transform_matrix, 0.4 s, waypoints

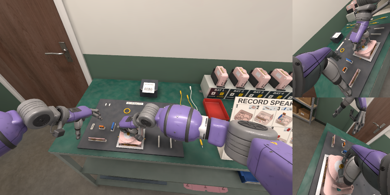R 414 119 51, 0 0 -100, 37 93 0, 13, tips 17 27 106, 17 66 108, 6 43 75, -10 40 66. L 391 282 135, 0 0 -100, -88 48 0, 96, tips 15 12 123, 23 -106 124, 6 -106 125, -10 -40 66. Base. Head 5 45. Camera 101 6 625, 71 6 -70, 8 -100 0
right matrix: -0.931 0.366 0.000 0.414 0.366 0.931 0.000 0.119 0.000 0.000 -1.000 0.051; gripper: 0.013; thumb: 0.017 0.027 0.106; index: 0.017 0.066 0.108; middle: 0.006 0.043 0.075; ring: -0.010 0.040 0.066
left matrix: -0.477 -0.879 0.004 0.391 -0.879 0.477 0.002 0.282 -0.004 -0.002 -1.000 0.135; gripper: 0.096; thumb: 0.015 0.012 0.123; index: 0.023 -0.106 0.124; middle: 0.006 -0.106 0.125; ring: -0.010 -0.040 0.066
base: 0.000 0.000 0.000
head: 0.080 0.781

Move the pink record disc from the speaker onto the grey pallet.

right matrix: -0.929 0.370 0.003 0.413 0.370 0.929 -0.002 0.119 -0.003 -0.001 -1.000 0.051; gripper: 0.006; thumb: 0.017 0.032 0.106; index: 0.017 0.061 0.108
left matrix: -0.466 -0.885 0.000 0.391 -0.885 0.466 0.003 0.282 -0.002 0.001 -1.000 0.136
